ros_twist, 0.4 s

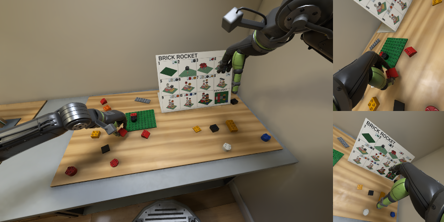R 445 -209 311, 0 0 -100, 100 0 0, 96, tips 15 -12 123, 21 106 124, 4 106 125, -13 107 122, -28 104 102. L 433 190 63, 0 1 -100, -89 45 0, 14, tips 15 -26 124, 15 -66 125, 7 -43 70, -10 -40 62, -21 -40 56. Base. Head -2 46. Camera 102 -3 525, 69 -2 -72, -3 -100 0

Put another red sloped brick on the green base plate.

right_twist: {linear: {x: 0.000, y: 0.000, z: 0.000}, angular: {x: 0.00, y: 0.00, z: 0.00}}
right_gripper: {position: 0.096}
right_thumb: {thumb_x: 0.000, thumb_y: 0.000, thumb_z: 0.000}
right_index: {index_x: 0.000, index_y: 0.000, index_z: 0.000}
right_middle: {middle_x: 0.000, middle_y: 0.000, middle_z: 0.000}
right_ring: {ring_x: 0.000, ring_y: 0.000, ring_z: 0.000}
right_little: {little_x: 0.000, little_y: 0.000, little_z: 0.000}
left_twist: {linear: {x: 0.042, y: -0.036, z: 0.025}, angular: {x: -0.02, y: -0.01, z: -0.71}}
left_gripper: {position: 0.000}
left_thumb: {thumb_x: 0.000, thumb_y: 0.000, thumb_z: 0.000}
left_index: {index_x: 0.000, index_y: 0.000, index_z: 0.000}
left_middle: {middle_x: 0.000, middle_y: 0.000, middle_z: -0.009}
left_ring: {ring_x: 0.000, ring_y: -0.003, ring_z: -0.008}
left_little: {little_x: -0.001, little_y: 0.001, little_z: -0.006}
cmd_vel: {linear: {x: 0.000, y: 0.000}, angular: {z: 0.000}}
head: {pan: 0.00, tilt: 0.00}
